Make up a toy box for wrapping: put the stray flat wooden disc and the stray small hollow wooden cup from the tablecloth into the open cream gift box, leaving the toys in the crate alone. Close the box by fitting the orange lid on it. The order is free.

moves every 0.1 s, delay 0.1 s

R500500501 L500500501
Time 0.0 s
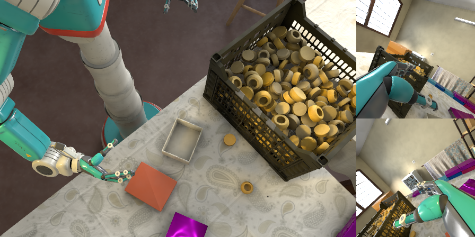C570 R470658284587492549549501413063t510492581i514569582m503570583r492570580l481569568e413621307 L501661384510506401401513491063t510508581i514431582m503430583r492430580l481431568e441632431

Rm500499500
Ri499500500m500487499r500493501l500499501
Ri497500500m500471490r500472496l501484505
Ri496500500m501464475r501461481l504464497
Rm502474472r502467465l505460479
Rm501488480r501484468l503475470
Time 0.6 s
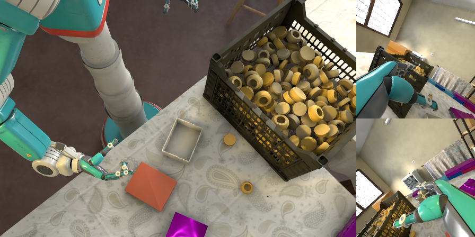C570 R470659284587492549549501413048t510492581i510569582m503532561r493530562l485533565e413621307 L501661384510506401401513491063t510508581i514431582m503430583r492430580l481431568e441632431

Rr501496482l501492476
Rm500499495l500501490
Rm500500496r500500499l500500497
R506499500498500503500l501500499
R517498499496501507500t500501500i500499500l500500499
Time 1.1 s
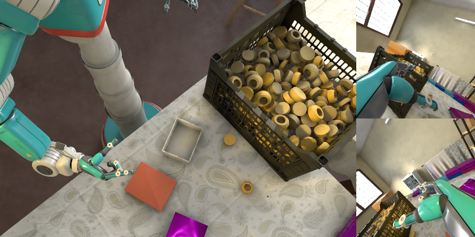C570 R471659284587494549549501413047t510492581i510569582m504529549r493526544l486525541e413621307 L501661384510506401401513491063t510508581i514431582m503430583r492430580l481431568e441632431

R528498498495502511500
R535499497493502514500t500501500i500499500l500500499
R538499497492502515500
R539498497492502516500t500501501i500501500
R540498497492502516500
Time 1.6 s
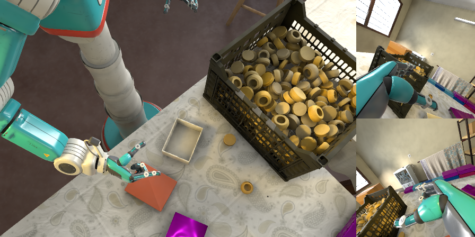C570 R489659282586522545546501411044t510493581i510565583m504529549r493526544l486526540e415621303 L501661384510506401401513491063t510508581i514431582m503430583r492430580l481431568e441632431

R540499497492502516500t500502501
R540499498492502516500
R540498498492502516500
R540498497492502516500t500505501i500496501r500500499l500500499
R539499497493502516500t500516502i500484502m500500498r500500498l500500498
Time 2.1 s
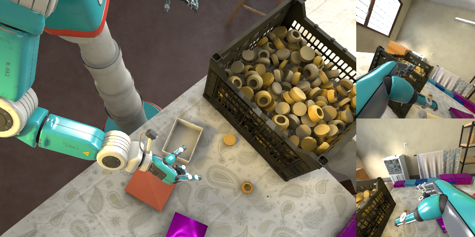C570 R511659281577552537543501410041t510496582i510566583m504529549r493526544l486526540e428624297 L501661384510506401401513491063t510508581i514431582m503430583r492430580l481431568e441632431

R539499498492502516500t500505501i500495501m500499500r500500499l500500499
R539499498492502516500t501516500i501484500m500500499r500500499l500500499e544498488
R539498497492502516500t500496499i500504499m500500501r500500501l500500501
R539498497492503516500t500506500i500494500m500500499r500501500l501500499
R540498498492503516500t499488498i499512498m500500501r500500501l501500501
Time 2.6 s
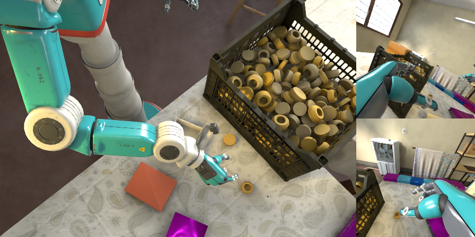C570 R530660279561575526540500408024t510508584i510554584m504529548r493526543l486526539e447624293 L501661384510506401401513491063t510508581i514431582m503430583r492430580l481431568e441632431

R540498498492502515500t500492498
R536497499493501514500t500496499i500504499
R529497499494501511500t500496499i500503499
R518497500496501507500t500498500
R507498501
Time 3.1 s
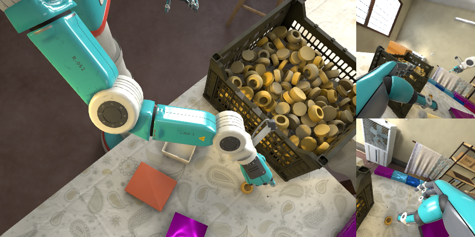C570 R548660277541590514537498407035t510500582i510562583m504529549r493526543l486526539e473620299 L501661384510506401401513491063t510508581i514431582m503430583r492430580l481431568e441632431

Rt500499500i500501500 L498499500
hold
hold
hold
hold
R498498502
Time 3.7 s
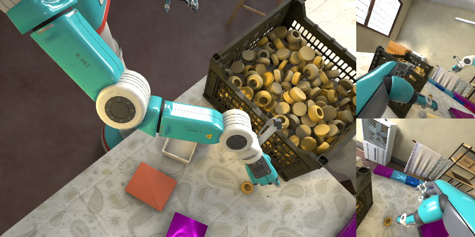C570 R549660277540591514537498407037t510498582i510563582m504529549r493526543l486526539e477618301 L501661384510506401401513491063t510508581i514431582m503430583r492430580l481431568e441632431

R497498502
hold
hold
hold
R499500501 L499501501
R499504501e502505502 L499505501e503504503
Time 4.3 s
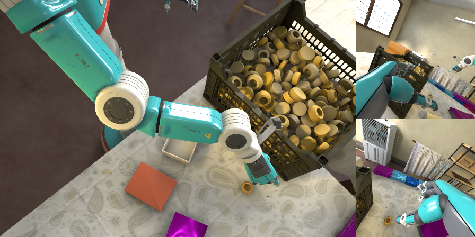C570 R549659277540591514536498407037t510498582i510563582m504529549r493526543l486526539e476619301 L501661384510506401401513491063t510508581i514431582m503430583r492430580l481431568e441632431

R498509501e502512503 L499509500e504509505
R498513501e501518503 L499514501e504514505
R499517501e502521504 L499518501e504518504
R499522501e503523504 L499522501e505520503
R498526501e504523505 L499526500e506522501
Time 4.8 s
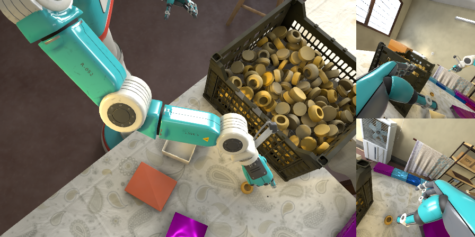C570 R549668278540591514537498407037t510498582i510563582m504529549r493526543l486526539e476628302 L501670384510506401401513491063t510508581i514431582m503430583r492430580l481431568e442639433

R498524501e503522504 L499524500e505521501
R498520500e502522503 L499520500e503520502
R499519500e502522502 L499519501e502520502
R499520501e502522502 L499521501e503521502
R499520501e502522502 L499522500e503521502
